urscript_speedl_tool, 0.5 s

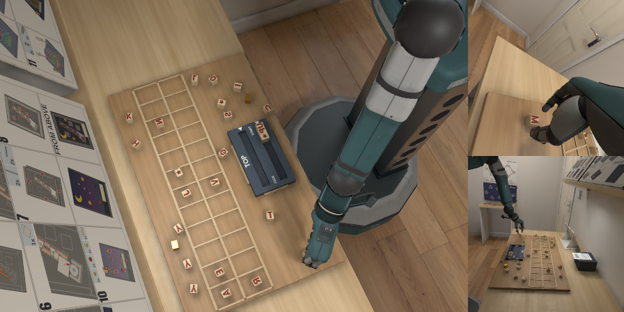R 202 1144 249, -16 99 4, -23 0 -97, 19, tips 15 23 125, 15 71 126, 7 43 74. Base. Camera 1206, 2 92 39, 100 -2 0

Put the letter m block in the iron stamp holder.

speedl(in_tool([0.004, -0.016, -0.006, -0.06, 0.77, 1.07]), a=5)
rq_move(202)
set_thumb([0.000, 0.000, 0.000])
set_index([0.000, 0.000, 0.000])
set_middle([0.000, 0.000, 0.000])
set_base([0.000, 0.000, 0.000])
